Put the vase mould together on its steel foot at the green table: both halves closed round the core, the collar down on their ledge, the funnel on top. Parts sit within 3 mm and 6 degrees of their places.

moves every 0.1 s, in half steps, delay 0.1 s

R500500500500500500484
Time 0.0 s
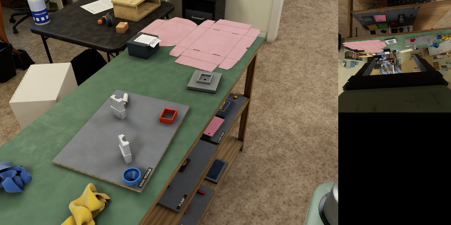C540 R637618454427557538452498412110e622551371

R484504505
R456512510502498498500
R427522516510490493500
R405530521519480489500
R395534523527472485500
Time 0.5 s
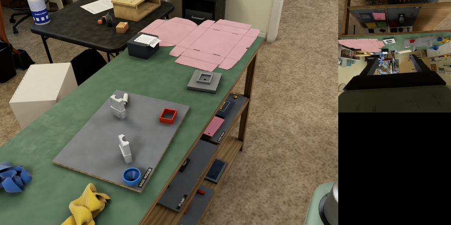C540 R625621457427557537457504410094e619550370

R395534523535464478500
R395532522541458476500
R397532521541456478500
R397532521541456480500
R397532521543456480500
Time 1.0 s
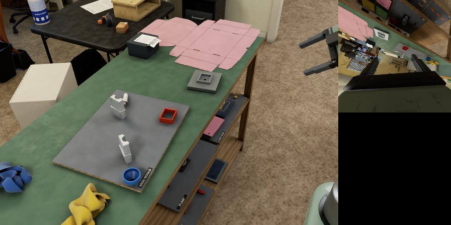C540 R595631464426560530498542409094e615550371

R397532521543458480500
R397532523541456482500
R397532523541456484500
R397530523541456484500e507512550
R397530521541456484500
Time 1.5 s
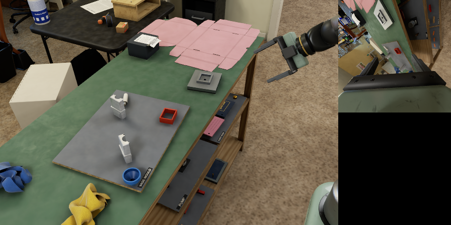C540 R566640470426563523541570441094e614552380

R399532525543454486500
R395532523543454486500
R397532523541454488500
R397532523541454488500
R397532525542454490500
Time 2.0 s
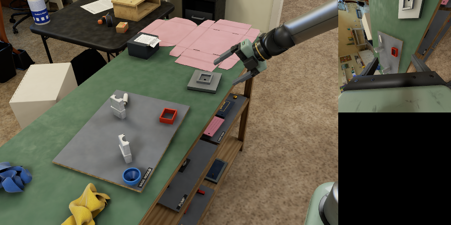C540 R537649476426565515566575497094e613558398

R397530523542454492500
R399532523542454492500
R397532523542452492500
R395532525542452492500
R397532525542452494500
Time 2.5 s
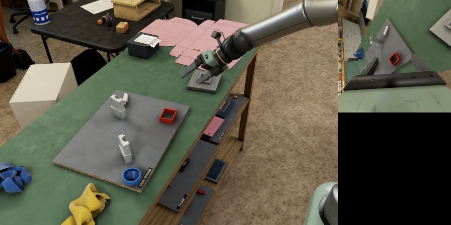C540 R508658482426567507559559555094e604570418

R397532525542452496500
R399534525542452498500
R399534525542452498500
R399534525542454498500
R397534525540454498500
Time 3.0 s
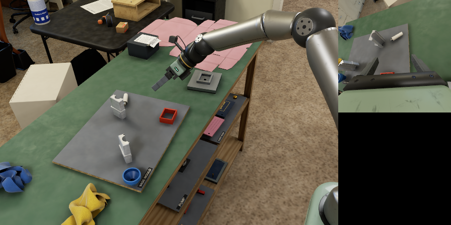C540 R479667488427568499524527593094e585588432

R397534525532462500500
R399538525524472501500
R415536522516484501500
R441530515508494500500
R466520510
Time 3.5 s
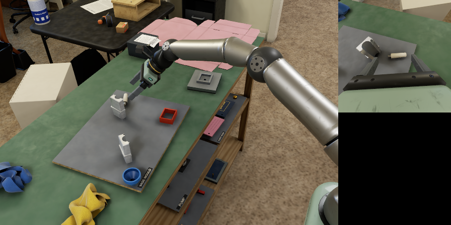C540 R452676494428569495496503600094e561616436

R486510507
R496504504
hold
hold
hold
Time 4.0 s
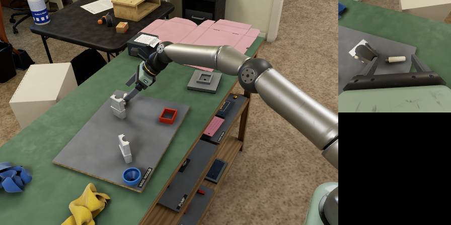C540 R449678495428570495496503600094e556624435

hold
R490522501
R482540499
R482542499500498500500
R488526501502500500486
R494516500500500500500
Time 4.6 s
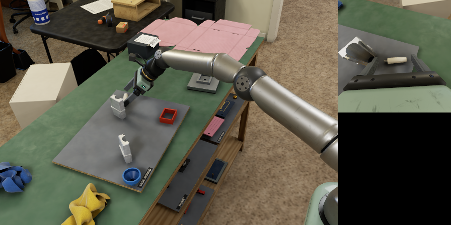C540 R447684495428569495496503600094e552632434

R496506500
hold
R500500500
R500500500500500500460
R500500500500500500460
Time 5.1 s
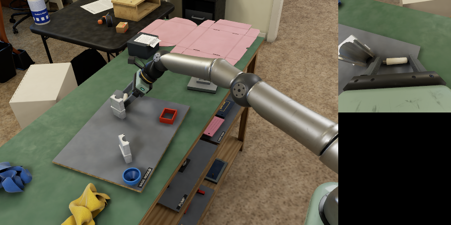C540 R446687495428569495496503600080e551635433

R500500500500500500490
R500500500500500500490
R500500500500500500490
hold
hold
